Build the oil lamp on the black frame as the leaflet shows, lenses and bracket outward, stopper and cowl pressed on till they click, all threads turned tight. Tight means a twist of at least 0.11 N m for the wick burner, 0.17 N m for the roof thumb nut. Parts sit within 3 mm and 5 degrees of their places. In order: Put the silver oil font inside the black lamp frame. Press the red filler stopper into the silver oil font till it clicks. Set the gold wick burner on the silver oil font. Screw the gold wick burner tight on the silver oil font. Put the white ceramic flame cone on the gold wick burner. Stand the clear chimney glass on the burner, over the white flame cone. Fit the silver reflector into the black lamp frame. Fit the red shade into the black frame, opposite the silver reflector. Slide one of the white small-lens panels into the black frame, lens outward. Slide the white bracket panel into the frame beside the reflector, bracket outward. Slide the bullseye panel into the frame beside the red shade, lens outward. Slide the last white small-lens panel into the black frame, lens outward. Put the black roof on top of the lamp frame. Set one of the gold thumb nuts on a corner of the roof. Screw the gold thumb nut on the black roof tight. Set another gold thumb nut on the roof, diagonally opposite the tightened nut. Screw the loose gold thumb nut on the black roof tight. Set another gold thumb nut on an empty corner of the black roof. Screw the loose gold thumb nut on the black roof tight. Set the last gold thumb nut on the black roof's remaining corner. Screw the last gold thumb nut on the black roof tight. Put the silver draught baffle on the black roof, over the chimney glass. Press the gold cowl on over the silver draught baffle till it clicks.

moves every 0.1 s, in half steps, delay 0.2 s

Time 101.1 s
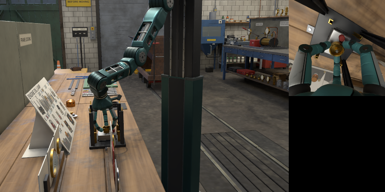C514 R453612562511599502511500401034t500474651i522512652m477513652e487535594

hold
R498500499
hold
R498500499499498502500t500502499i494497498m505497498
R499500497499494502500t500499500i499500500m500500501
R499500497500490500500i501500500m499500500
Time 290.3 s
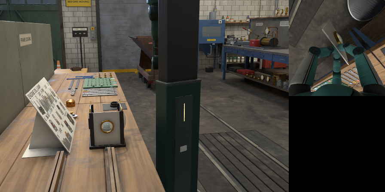C514 R541578778500600500408500460000t500494649i509505651m495503650e521557716

Rm530483471 B500500480
Rt500524484m531482471 B500500466
R503498499 B500500454
B500500444
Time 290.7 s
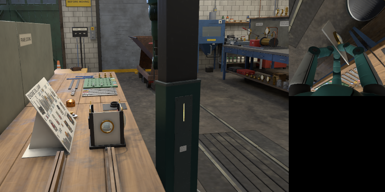C514 R545578777500600500407500464000t500494648i509505651m494503649e524557717

R503500499t500525482m532482470 B500500436
Rt500524482m531482470 B500500430
R501498498t500525483m532481470 B500500427
B500500426
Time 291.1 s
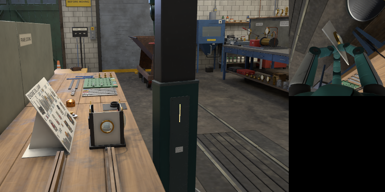C514 R569578771500600500401500484000t500494649i509505651m494503650e534557716

B500500428
Rt500526482m533481469 B500500431
B500500438
B500500447
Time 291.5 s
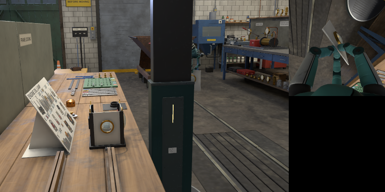C514 R589578761500600500400500504000t500494650i509505651m495503650e546557714

B500500457
B500500470
R497498501 B500500483
R497498503
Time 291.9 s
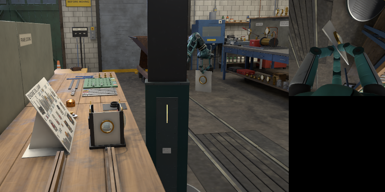C514 R604578750500600500402500520000t500494650i509505651m495503651e553557711

B500500499
B500500498
R500500500 B500500496
B500500494
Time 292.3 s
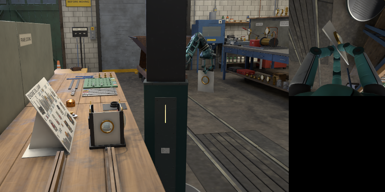C514 R605578750500600500402500521000t500494650i509505651m495503651e553557711

B500500493
B500500492
B500500490
B500500488
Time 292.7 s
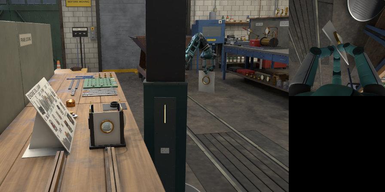C514 R607578748500600500403500522000t500494650i509505651m495503651e554557710

B500500488
B500500487
B500500486
B500500485
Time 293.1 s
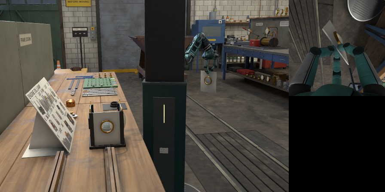C514 R610578745500600500404500526000t500494650i509505651m495503651e556557709

B500500484
B500500483
B500500483
B500500483
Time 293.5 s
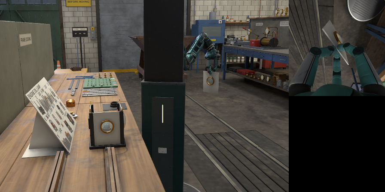C514 R614578741500600500405500530000t500494650i509505651m495503651e558557708

B500500483
B500500483
B500500483
B500500482
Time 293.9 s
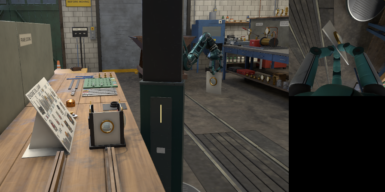C514 R618578737500600500406500535000t500494650i509505651m495503651e561557706

B500500483
B500500484
B500500484
B500500485
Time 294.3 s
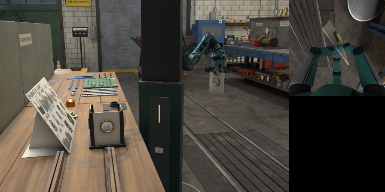C514 R621578732500600500408500540000t500494650i509505651m495503651e563557704

B500500486
B500500486
B500500487
B500500489
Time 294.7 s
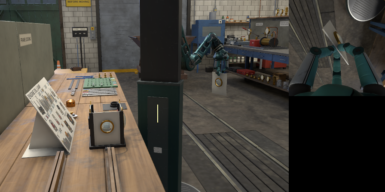C514 R625578727500600500411500545000t500494650i509505651m495503651e565557703

B500500490
B500500491
B500500493
B500500495
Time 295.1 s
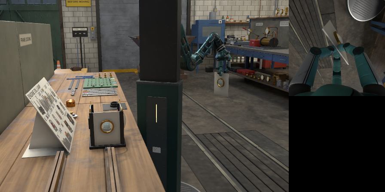C514 R627578724500600500412500547000t500494650i509505651m495503651e566557702

B500500496
B500500497
hold
hold
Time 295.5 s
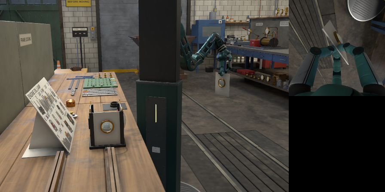C514 R628578723500600500413500549000t500494650i509505651m495503651e567557701

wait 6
Rm532481469
Rt500525481m532482469
Rm531482469
Rt500524481
Rt500523481m530483469
hold
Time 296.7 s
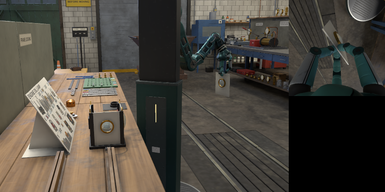C514 R628578723500600500413500549000t500494650i509505651m495503650e567557701

Rt500522481
Rm528484470
Rt500521482
Rt500522483m529483471
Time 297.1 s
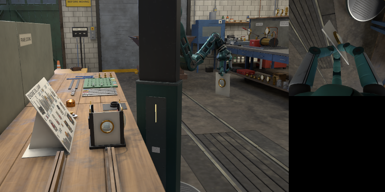C514 R628578723500600500413500549000t500494648i509505651m495503650e567557701

B500500498
Rt500523484m530483471 B500500494
Rm531482471 B500500492
Rt500524484
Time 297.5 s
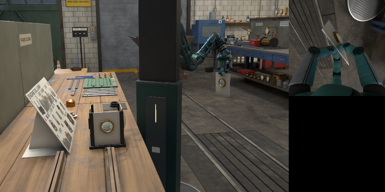C514 R628578722500600500413500550000t500494648i509505651m494503649e567557701

hold
Rt500525483
Rm532482470
hold
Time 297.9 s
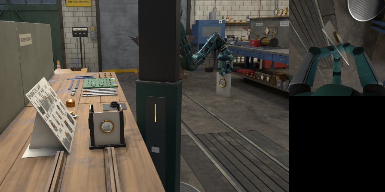C514 R629578721500600500414500550000t500494649i509505651m494503650e567557701

hold
Rt500526482m533481469
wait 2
Ri465480468
hold
Rt500525481m532482469
hold
Rt500524481m531482469
Rm530482469
Rt500523481
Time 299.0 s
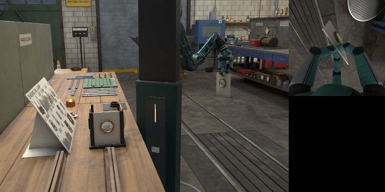C514 R629578721500600500414500550000t500494650i509505652m495503650e567557701

Rt500522482m529483470
Rt500522482
Rt500521482m528484470
Rm528484471
Rt500520482m527484471
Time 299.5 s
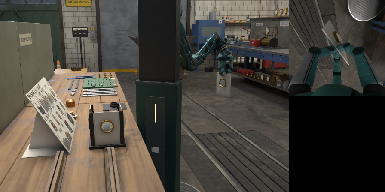C514 R629578721500600500414500550000t500494648i509505651m495503650e567557701

Rt500521484m528484472 B504500500
Rt500522484m529483471 B513500500
Rm530483472 B521500500
Rt500523485 B520500500
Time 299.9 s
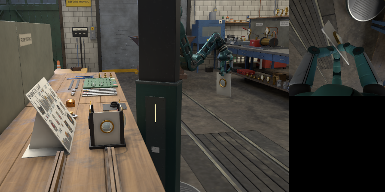C514 R629578722500600500414500550000t500494647i509505651m494503649e568557703

Rm531482471 B510500501
Rt500524484 B502500506
B499500513
Rt500525483m532482470 B499500522
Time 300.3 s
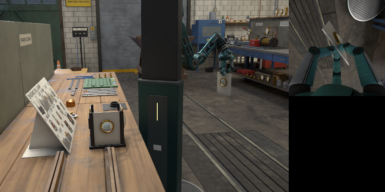C514 R632579730499600499413500550000t500494649i509505651m494503650e570557708

B499500531
R500502509 B500500539
Rt500526482m533481469 B500500546
B500500552
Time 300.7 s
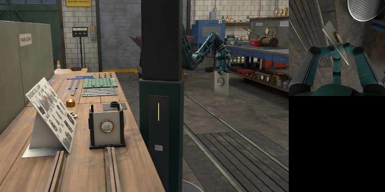C514 R625578737500600500409500542000t500495649i509505651m494503650e566557711

R497496497 B500500558
B500500564
B500500570
B500500573
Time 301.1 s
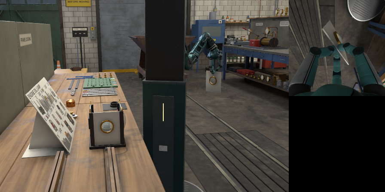C514 R614578751500600500404500528000t500495650i509505652m495503650e558557717

B500500576
B500500579
R498498499 B500500581
B500500581
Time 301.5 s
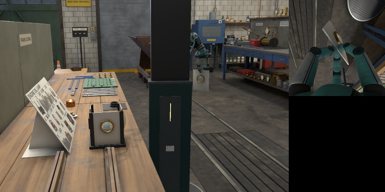C514 R590578770500600500400500502000t500495650i509505652m495503650e547557721

B500500581
B500500580
B500500579
B500500577
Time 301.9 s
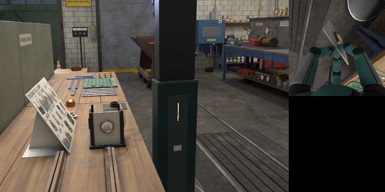C514 R564578781500600500403500477000t500495650i509505652m495503650e533557724

B500500573
B500500569
R501498498 B500500562
B500500557
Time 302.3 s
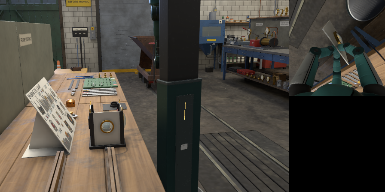C514 R538578785500600500410500456000t500495650i509505652m495503650e521557723

B500500550
B500500544
B500500536
B500500528
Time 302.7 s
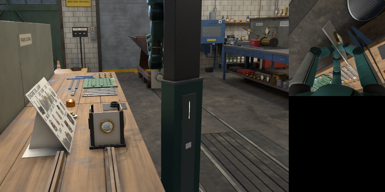C514 R521578785500600500417500444000t500495650i509505652m495503650e513557720

R502498501 B500500520
B500500512
hold
R503500499
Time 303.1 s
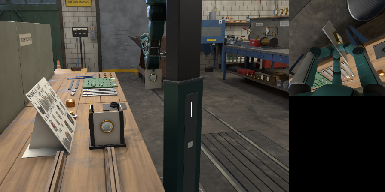C514 R512578784500600500422500437000t500495650i509505652m495503650e509557719

hold
hold
hold
R458492490500486500500
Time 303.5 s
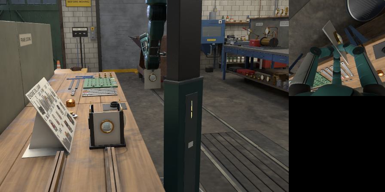C514 R512578784500600500422500437000t500495650i509505652m495503650e509557719

R415486480500470500500
R389482468500460500500
R382480461500454500500
R383480452500454500500
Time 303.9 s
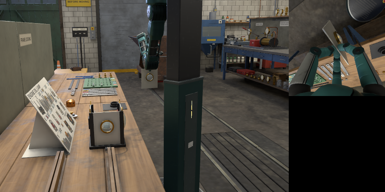C514 R500577781500600500432500426000t500495650i509505652m495503650e504558716

R387480443500454500500
R391480436501452503500
R395480431501452503500
R399480422506452505500
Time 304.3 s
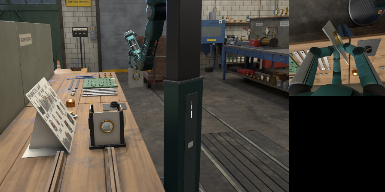C514 R475572769501600501462501407000t500495650i509505652m495503650e496558711

R404480416511452509500
R409480409511452509500
R414478407506450507500
R420478403504450506500
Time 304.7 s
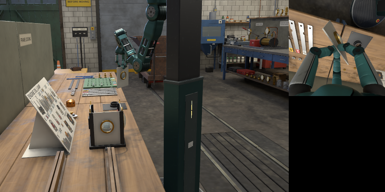C514 R451568749495600508503508400000t500495650i509505652m495503650e491560701

R427480399504452506500
R431480395504452506500
R435478390502450505500
R443478387501452503500
